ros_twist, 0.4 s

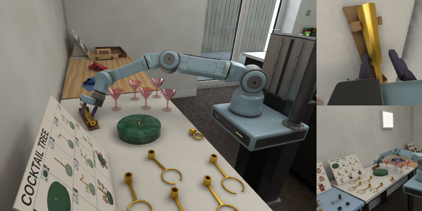R 814 -195 28, 44 28 -85, 84 19 50, 42. Camera 797 760 524, -30 -85 -43, -95 31 3

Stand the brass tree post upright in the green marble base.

twist: {linear: {x: 0.000, y: 0.000, z: 0.000}, angular: {x: 0.00, y: 0.00, z: 0.00}}
gripper: {position: 0.000}
